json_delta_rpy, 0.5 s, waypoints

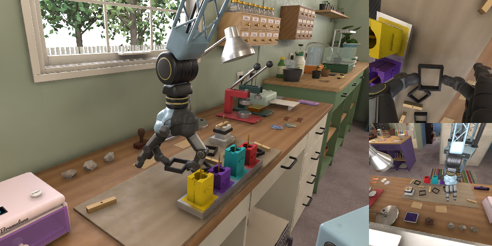R 650 195 60, 0 -1 -100, 72 69 0, 48, tips 0 -38 159, 30 107 170, 0 34 161, -30 108 170. Camera 32 463 415, 86 -40 -32, -42 -91 1

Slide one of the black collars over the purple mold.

{"arm": {"position": {"x": -42.2, "y": -42.0, "z": 73.8}, "rotation": {"roll": 0.0, "pitch": 0.2, "yaw": -8.6}, "grip": 0.22, "thumb": {"thumb_x": 0.0, "thumb_y": 5.0, "thumb_z": -0.8}, "index": {"index_x": 0.0, "index_y": -6.9, "index_z": 3.9}, "middle": {"middle_x": 0.0, "middle_y": -7.3, "middle_z": -2.0}, "ring": {"ring_x": 0.0, "ring_y": -4.4, "ring_z": 2.3}}}
